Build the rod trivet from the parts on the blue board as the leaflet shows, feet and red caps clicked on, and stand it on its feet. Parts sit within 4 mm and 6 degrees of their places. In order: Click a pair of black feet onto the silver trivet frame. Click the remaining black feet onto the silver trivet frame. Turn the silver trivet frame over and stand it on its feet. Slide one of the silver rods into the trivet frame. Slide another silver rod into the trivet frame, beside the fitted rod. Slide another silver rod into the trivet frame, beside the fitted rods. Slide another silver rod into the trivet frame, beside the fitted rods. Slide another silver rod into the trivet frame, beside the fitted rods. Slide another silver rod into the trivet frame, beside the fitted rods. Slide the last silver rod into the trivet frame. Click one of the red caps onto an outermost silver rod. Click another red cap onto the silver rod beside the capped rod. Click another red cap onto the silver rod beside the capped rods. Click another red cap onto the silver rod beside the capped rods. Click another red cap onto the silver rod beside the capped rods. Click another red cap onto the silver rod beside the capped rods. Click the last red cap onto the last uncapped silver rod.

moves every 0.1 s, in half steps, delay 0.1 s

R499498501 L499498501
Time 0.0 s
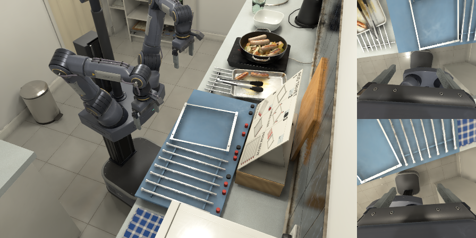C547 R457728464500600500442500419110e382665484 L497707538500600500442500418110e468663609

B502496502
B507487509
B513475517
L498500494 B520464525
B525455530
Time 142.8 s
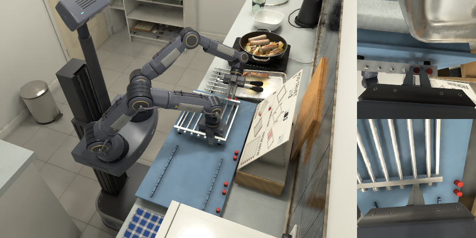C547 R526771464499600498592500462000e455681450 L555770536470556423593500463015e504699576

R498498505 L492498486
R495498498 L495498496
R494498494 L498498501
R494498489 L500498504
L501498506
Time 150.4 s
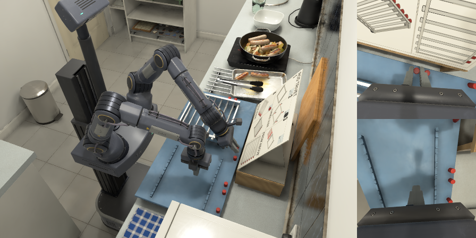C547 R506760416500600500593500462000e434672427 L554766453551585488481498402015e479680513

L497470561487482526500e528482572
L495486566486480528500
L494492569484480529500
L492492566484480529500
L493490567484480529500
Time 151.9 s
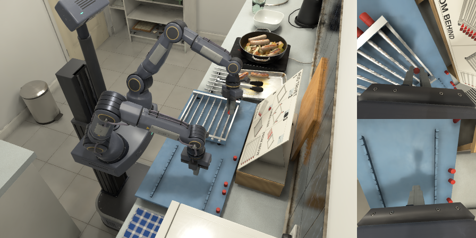C547 R507760416500600500593500462000e434672427 L551758503492592462549470418015e489677556

R498500505 L496500564484478529500
R505506529 L494502565484480529500
R511512558 L495502562486480528500
R516518587 L496504564486480528500
R520520603e530504543 L498504563486480528500
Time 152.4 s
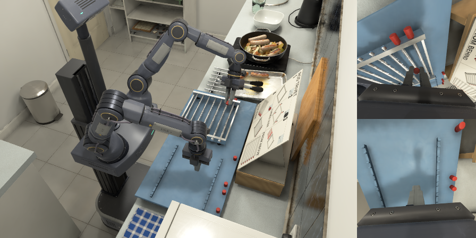C547 R509763427500600500593500462000e437672431 L551759520478582447571476434015e492681565

R522522611e536506549 L498504563484480529500
R521522614 L496504564484478529500
R519520610 L495504562486480528500
R519520601 L496504559486480528500
R515516581 L499504560486480528500
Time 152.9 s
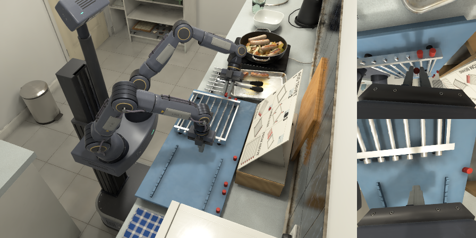C547 R515769456500600500593500462000e446674443 L551761537470566431587489451015e497689573

R511510558 L499506557485480526500
R507504533 L494520535488486520500
R505502522 L492534514493490513500
R504500516 L490538494497496506500
R503498514 L492536489
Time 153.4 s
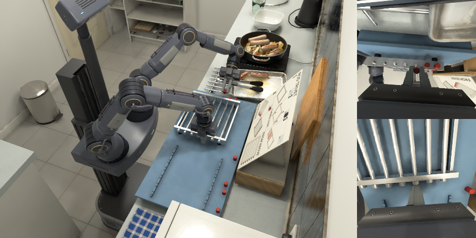C547 R518771466500600500593500462000e450676448 L550767545469554422593500462015e501696579

R500498509 L492522490
R499498503 L495506496502500499500
hold
hold
hold
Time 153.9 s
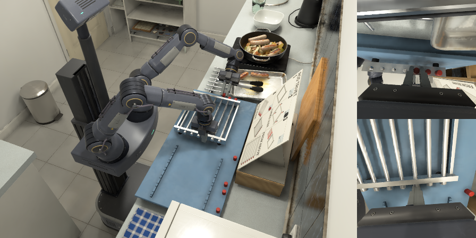C547 R518771467500600500593500462000e450676449 L549770544469555422593500462015e501697578

hold
hold
L498498496
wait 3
R499498503 L493498495
R500498504 L490498490
L490498485
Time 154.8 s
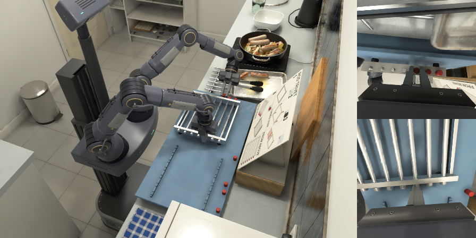C547 R518770468500600500593500462000e450677449 L549770542469555422593500462015e501696578

L492498486
L493498488
L493498488
hold
hold
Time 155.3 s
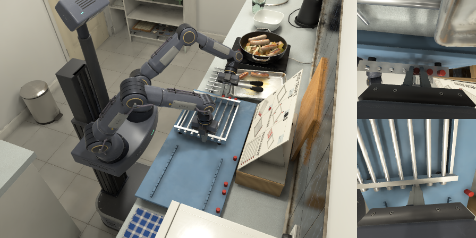C547 R518770468500600499593500462000e450677449 L548770540469555422593500463015e500695577

L493498488
R498500505 L489498481
R500500509 L488498477
R503500514 L487498475
L487498473
R500498513504498498500 L489498476
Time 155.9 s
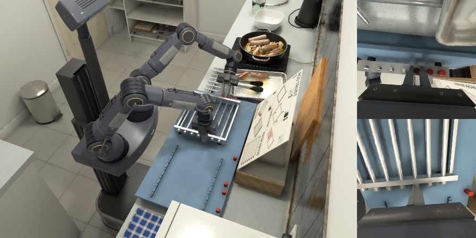C547 R518770467499600498592500462000e451677450 L547770539470556423593500463015e500694577

R498498508 L491498484
R496498500 L496498493
R493498495 L497498499
R492500490 L500498504
hold
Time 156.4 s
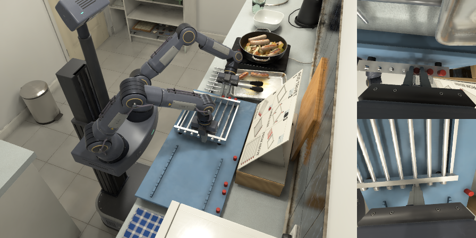C547 R518770467500600500593500463000e450676448 L547770539469555423593500462015e500695577

hold
R497498499
hold
hold
hold
R496498497
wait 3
R489496476 L498498501500500500510
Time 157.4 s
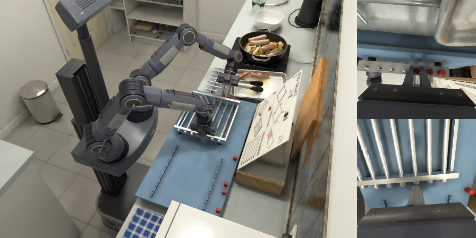C547 R517770466500600500593500463000e449676448 L548770539469555422593500462015e501695577

R479492452 L497498499500500500509
R470486428
R464482417
R461478407
R461478407 L498494501
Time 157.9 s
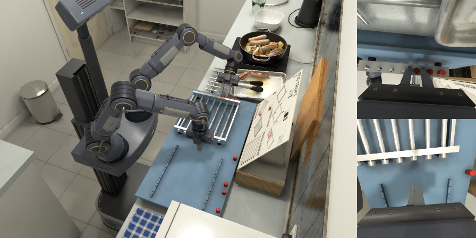C547 R510767448500600500593500463000e441672438 L548770540469554422593500462024e501695577

R462478409e460488469 L499472507
R462478409 L503448510501502497503
R462478414 L502446487507508487500
R464480417 L499462457511516478500
R472486436 L497476440513520474500
